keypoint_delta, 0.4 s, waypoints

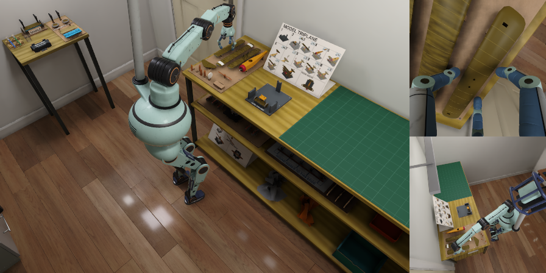R 107 1182 1781, 2 100 -3, -64 3 76, 75, tips 0 -45 147, 40 23 147, -39 23 147. Base. Camera 2016, -3 77 64, 100 4 0

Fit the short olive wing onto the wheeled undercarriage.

R500509500503499497497499504t500500500i500500499m499501501 B500500500
